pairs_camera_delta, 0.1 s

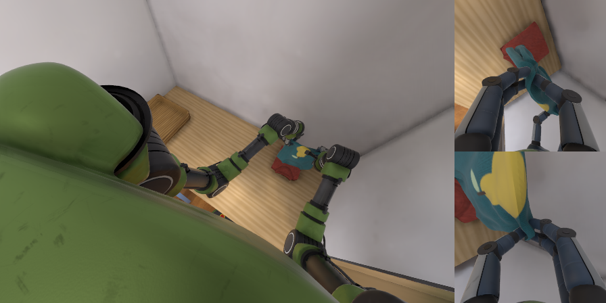R 454 9 763, 36 -31 88, 35 -83 -43, 0, tips 0 -12 143, 12 6 147, -12 3 146. L 336 -55 795, 30 36 88, 89 -45 -12, 2, tips 0 11 144, 12 -8 146, -12 -8 146. Base. Camera 1006, 0 -45 -89

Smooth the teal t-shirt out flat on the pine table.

R: position x=+0 y=+0 z=+0 thumb thumb_x=+0 thumb_y=+20 thumb_z=-10 index index_x=+0 index_y=-19 index_z=-10 middle middle_x=+0 middle_y=-17 middle_z=-9 | L: position x=+0 y=+0 z=+0 grip=-2 thumb thumb_x=+0 thumb_y=-21 thumb_z=-10 index index_x=+0 index_y=+17 index_z=-8 middle middle_x=+0 middle_y=+16 middle_z=-8 | base forward=+0 left=+0 turn_left=+0.0
